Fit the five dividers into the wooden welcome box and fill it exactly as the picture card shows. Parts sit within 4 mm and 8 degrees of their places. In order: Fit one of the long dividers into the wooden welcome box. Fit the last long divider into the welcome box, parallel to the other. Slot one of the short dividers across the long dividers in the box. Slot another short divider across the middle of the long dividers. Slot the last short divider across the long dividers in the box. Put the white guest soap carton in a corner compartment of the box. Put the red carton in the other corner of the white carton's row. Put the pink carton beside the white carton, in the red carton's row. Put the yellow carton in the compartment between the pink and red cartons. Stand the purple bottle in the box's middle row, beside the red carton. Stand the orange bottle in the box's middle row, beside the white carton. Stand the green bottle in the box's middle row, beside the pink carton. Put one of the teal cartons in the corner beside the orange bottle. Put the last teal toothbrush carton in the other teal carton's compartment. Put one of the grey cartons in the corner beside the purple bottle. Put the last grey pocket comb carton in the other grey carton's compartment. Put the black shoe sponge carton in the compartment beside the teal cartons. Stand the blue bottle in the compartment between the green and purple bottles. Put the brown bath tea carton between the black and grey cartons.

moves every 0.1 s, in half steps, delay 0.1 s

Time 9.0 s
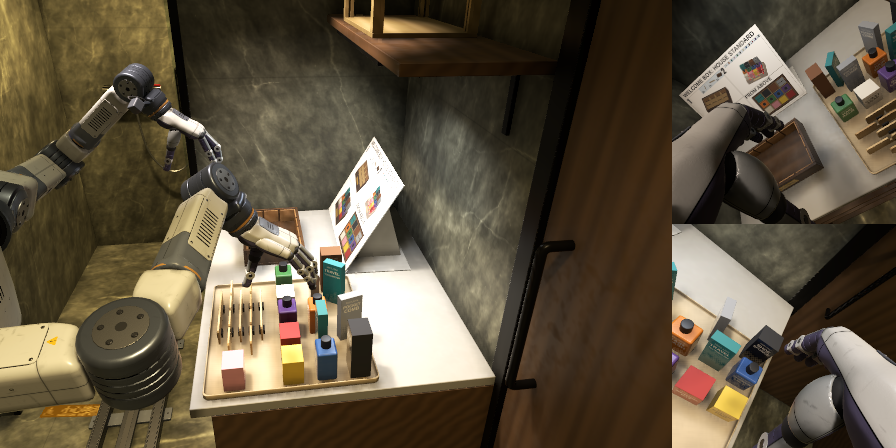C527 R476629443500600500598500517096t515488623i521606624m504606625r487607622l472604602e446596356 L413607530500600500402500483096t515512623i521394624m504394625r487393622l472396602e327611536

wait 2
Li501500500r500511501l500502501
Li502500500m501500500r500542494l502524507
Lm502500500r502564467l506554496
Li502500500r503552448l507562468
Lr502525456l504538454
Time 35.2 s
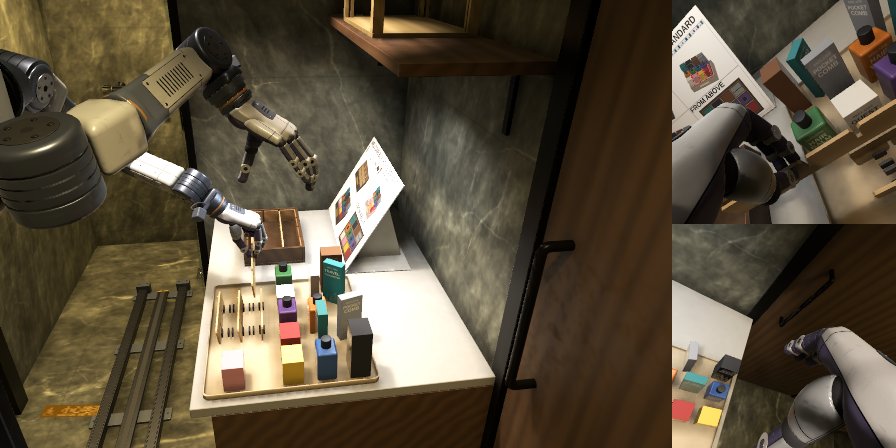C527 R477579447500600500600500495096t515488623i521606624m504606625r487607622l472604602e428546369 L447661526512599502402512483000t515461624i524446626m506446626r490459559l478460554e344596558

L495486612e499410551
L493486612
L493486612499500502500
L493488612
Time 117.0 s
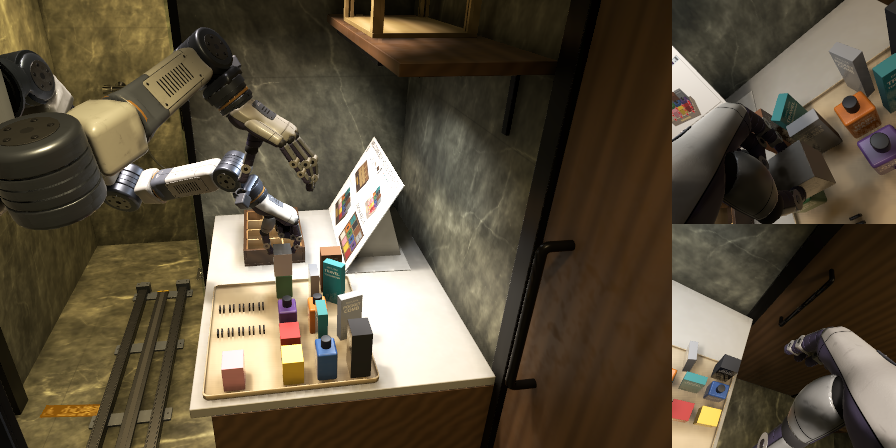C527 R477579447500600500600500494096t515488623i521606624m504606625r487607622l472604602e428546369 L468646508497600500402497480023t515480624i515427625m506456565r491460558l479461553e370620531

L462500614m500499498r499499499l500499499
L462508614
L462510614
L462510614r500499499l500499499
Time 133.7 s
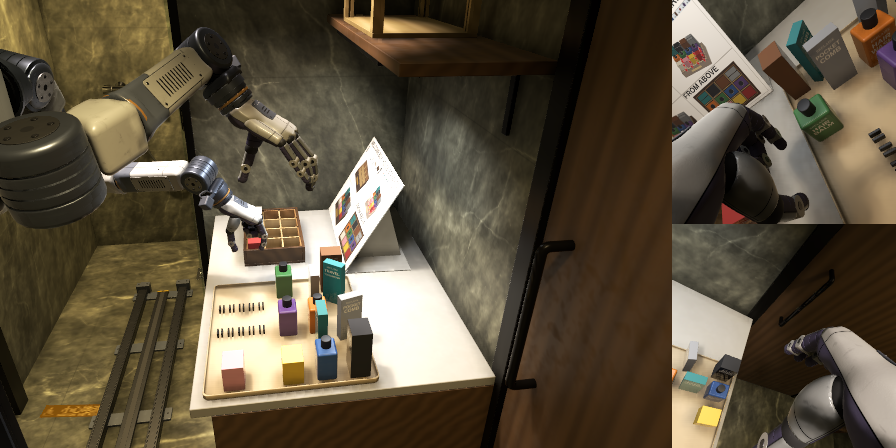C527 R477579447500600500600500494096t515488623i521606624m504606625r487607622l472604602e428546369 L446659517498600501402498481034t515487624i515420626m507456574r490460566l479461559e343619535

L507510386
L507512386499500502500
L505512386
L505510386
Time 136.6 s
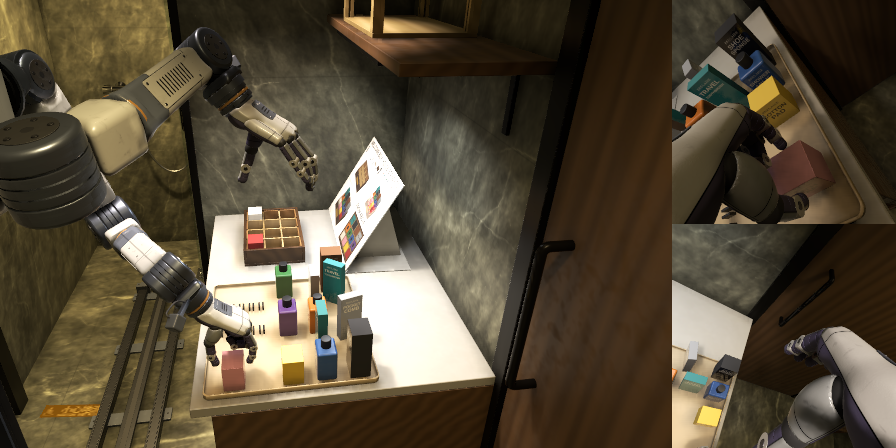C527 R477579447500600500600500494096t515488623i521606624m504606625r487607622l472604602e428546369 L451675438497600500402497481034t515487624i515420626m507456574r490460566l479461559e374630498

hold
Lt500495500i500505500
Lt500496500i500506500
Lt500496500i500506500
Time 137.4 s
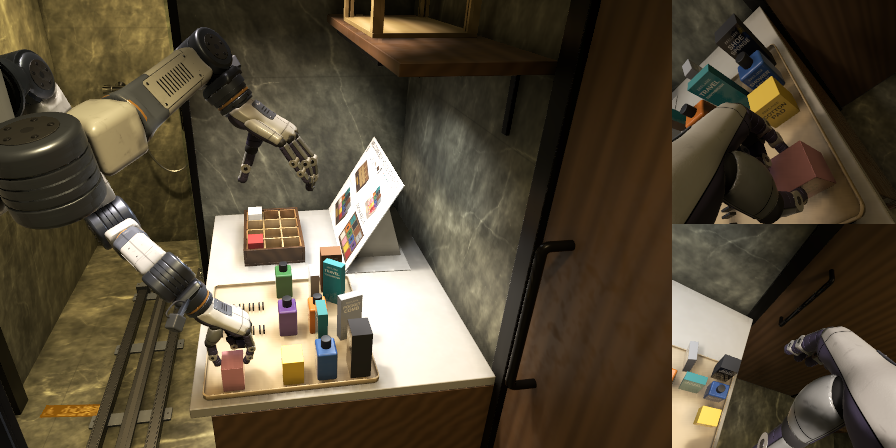C527 R477579447500600500600500494096t515488623i521606624m504606625r487607622l472604602e428546369 L451674438497600500402497481025t515481624i515427626m507456573r490460565l479461559e374630498

Lm500500497r500500497
L500490506t500487498i501512498m500500497r500500497l501499498
L498472516m500500497l501500498
L496462538m500500497r500500497l500500498
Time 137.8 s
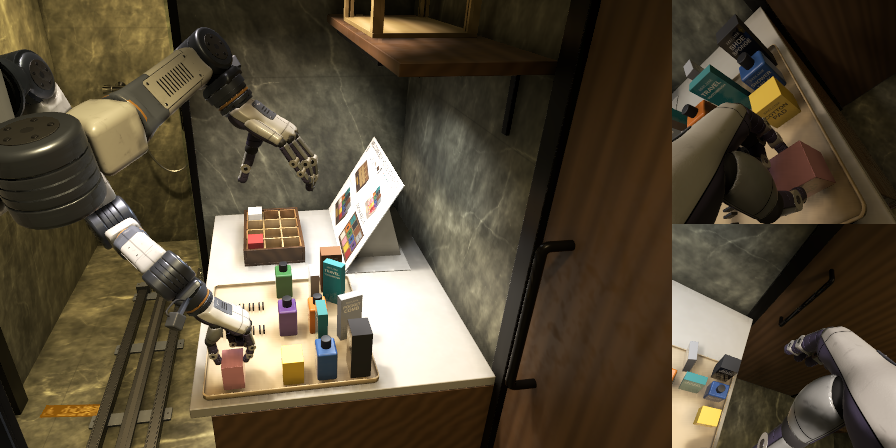C527 R477579447500600500600500494096t515488623i521606624m504606625r487607622l472604602e428546369 L451672440497600500402497481024t515481624i515428625m507456569r490460561l479460555e374630499

L495464567m500500497r500500497l500500498e491490560
L492472593e483486582
L490478609m500500497r500499497l500499498
L491482615
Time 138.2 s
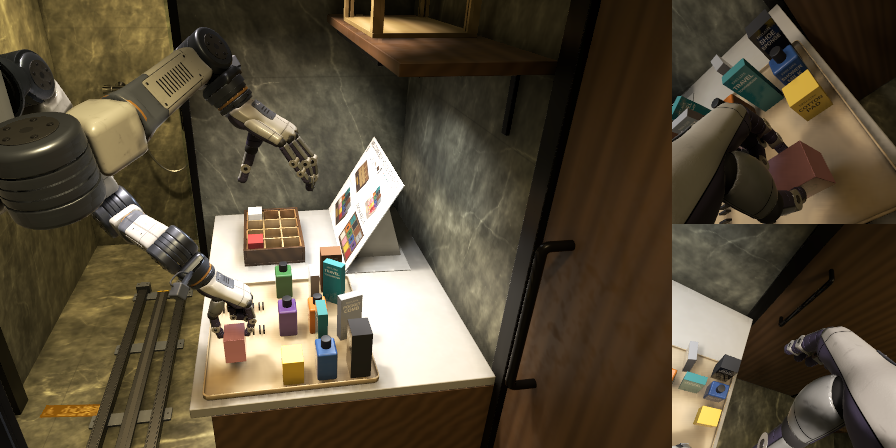C527 R477579447500600500600500495096t515488623i521606624m504606625r487607622l472604602e428546369 L450666456497600500402497481024t515481624i515428626m507456566r491460558l479460553e371627513

L490482617
L491482615m500499498r499499499l500499499
L490482617e465454596
L490482619e466446597
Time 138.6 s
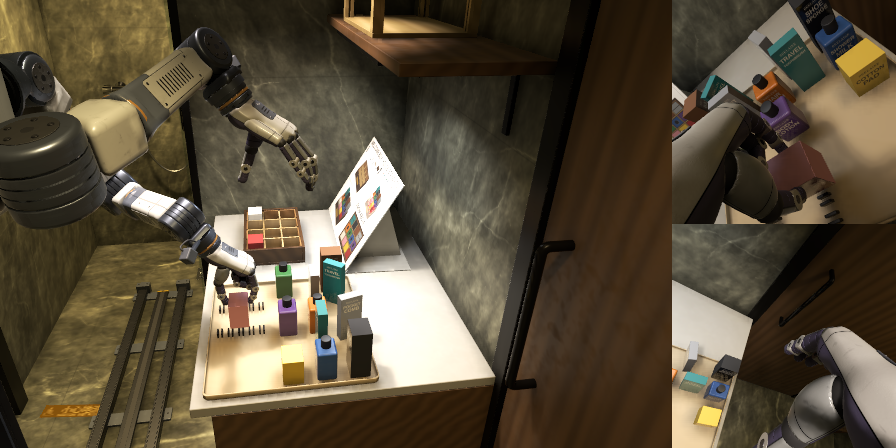C527 R477579447500600500600500495096t515488623i521606624m504606625r487607622l472604602e428546369 L448662479497600500402497481024t515481624i515428626m507455563r490458557l478459552e363620531

L490482619r500499499e464440592
L490484617e461434585
L490482617
L490484617
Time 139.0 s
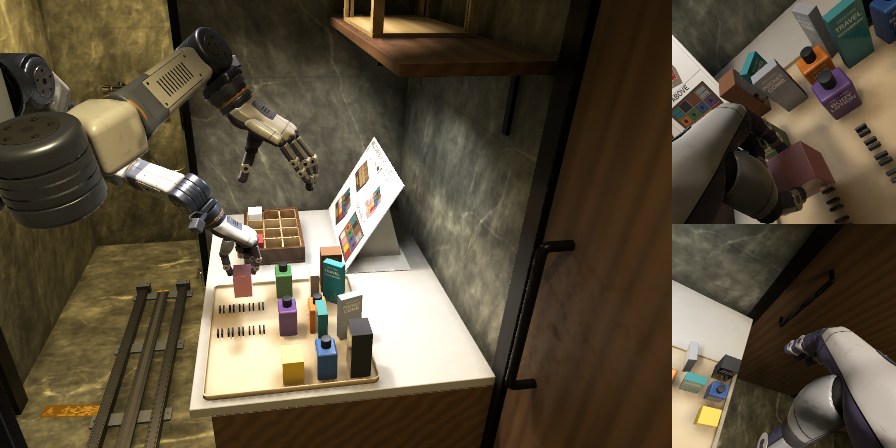C527 R477579447500600500600500495096t515488623i521606624m504606625r487607622l472604602e428546369 L446659503497600500402497481024t515481624i515428626m507455563r490458556l478458551e356607549

L490482619
L490484619
L490484619
L490484617
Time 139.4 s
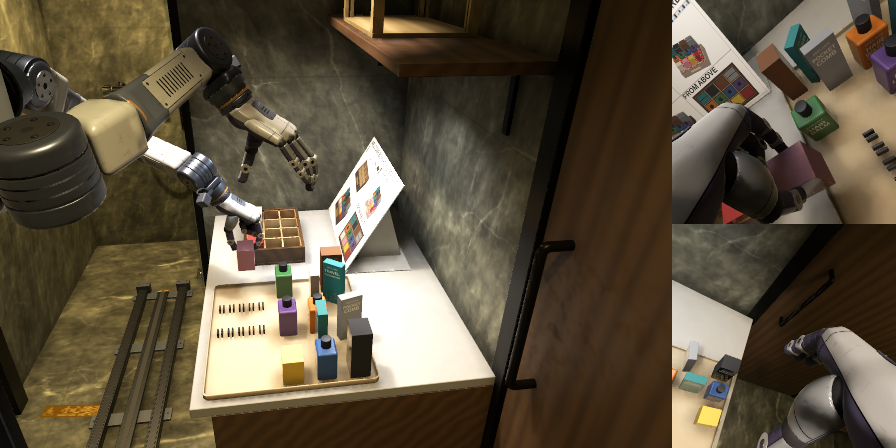C527 R477579447500600500600500495096t515488623i521606624m504606625r487607622l472604602e428546369 L443656527497600500402497481024t515480624i515428626m507455563r490458556l478458551e349590562

L490482617e487390548
L490482617e495384542
L491482615e500392531
L491482613e493420519
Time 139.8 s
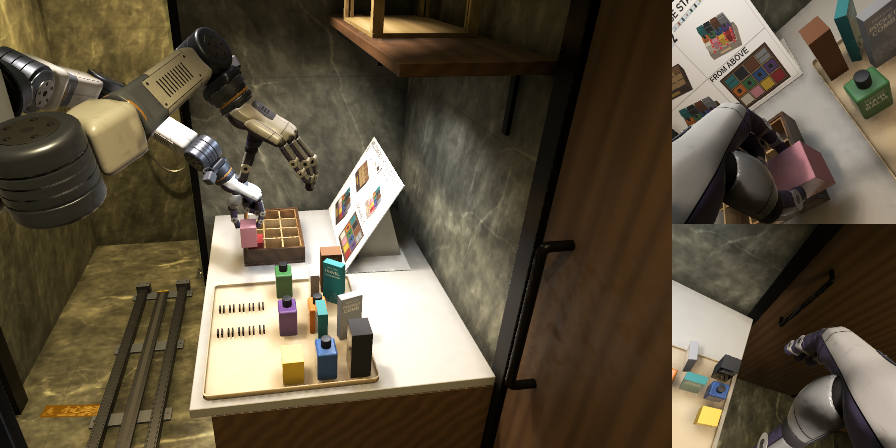C527 R477579447500600500600500495096t515488623i521606624m504606625r487607622l472604602e428546369 L441652550497600500402497481024t515480624i515428626m507455563r490458556l478458551e348568571

L491482613e478464507
L489484615e464508497
L488484617e465526493
L488494610500498500500e475530491
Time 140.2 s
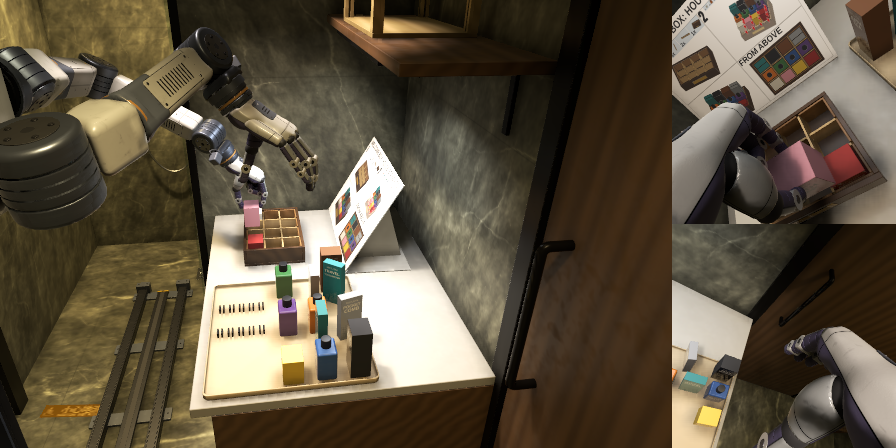C527 R477579447500600500600500494096t515488623i521606624m504606625r487607622l472604602e428546369 L440649573497600499402497481024t515480624i515428626m507455563r490458556l478458551e342565571

L490508601e495520495
L494524577e513508499
L497538543e522500502
L500538515e520502501
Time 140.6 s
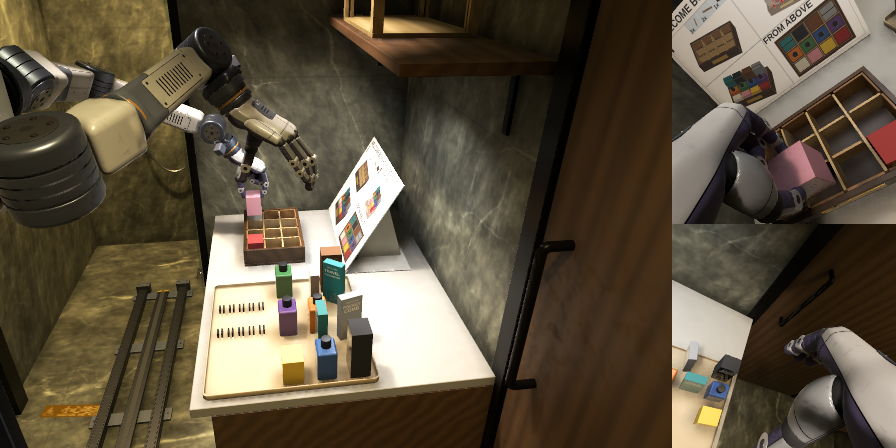C527 R477579447500600500600500494096t515488623i521606624m504606625r487607622l472604602e428546369 L438653589497600499402497480024t515480624i515428626m507455563r490458556l478458551e344568570

L499522502e510502501
Le504500501
hold
hold
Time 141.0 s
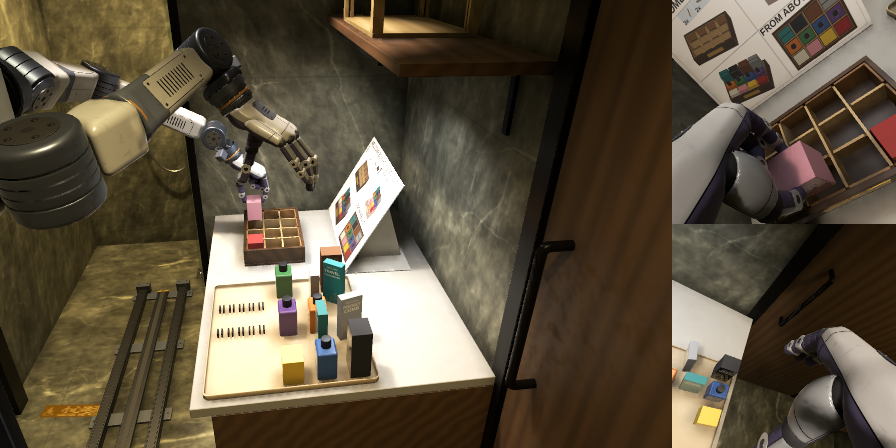C527 R477579447500600500600500495096t515488623i521606624m504606625r487607622l472604602e428546369 L438655589497600499402497480024t515480624i515428626m507455563r490458556l478458551e345568570

L500510500500502500500
L500518500
L499524502500502500500
L499526502
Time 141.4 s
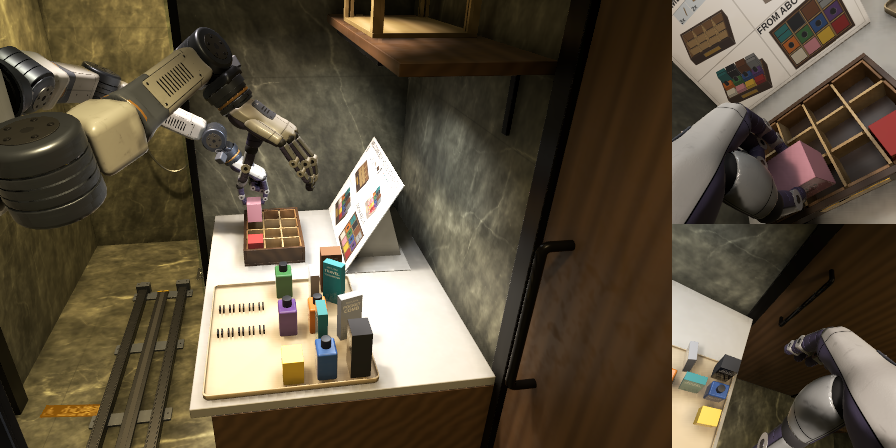C527 R477579447500600500600500494096t515488623i521606624m504606625r487607622l472604602e428546369 L438658589497600500402497481024t515480624i515428626m507455563r490458556l478458551e346570570

L498528499
L498528499
L500530500
L502532501
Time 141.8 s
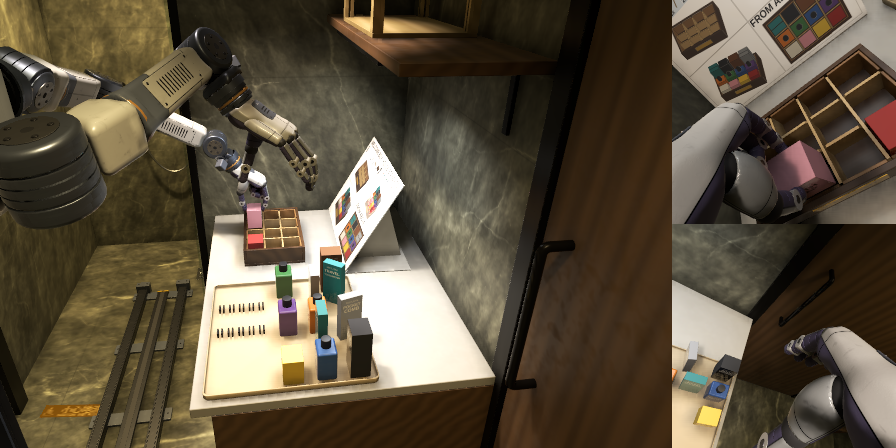C527 R477579447500600500600500494096t515488623i521606624m504606625r487607622l472604602e428546369 L438664589497600500402497481024t515480624i515428626m507455563r490458556l478458551e346575569

L500538500
L500540500
L500536500
L501524498
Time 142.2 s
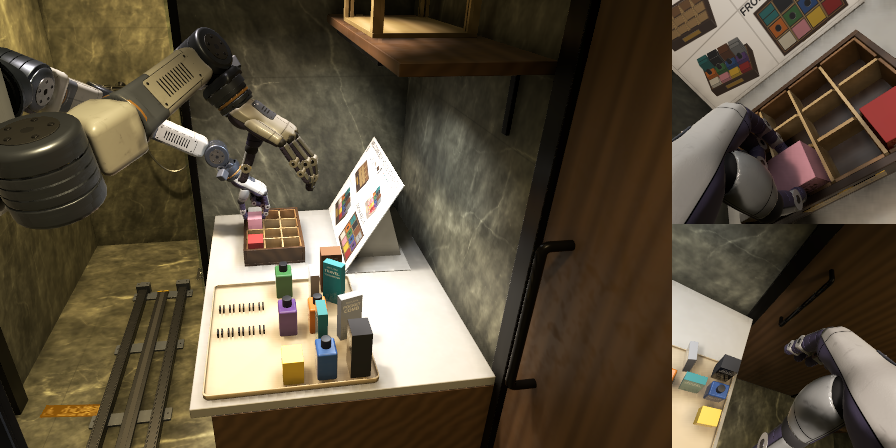C527 R477579447500600500600500494096t515488623i521606624m504606625r487607622l472604602e428546369 L438671589497600499402497481024t515480624i515428626m507455563r490458556l478458551e347582566

L500512500
hold
L500500500
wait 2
Lt500494499i501506499
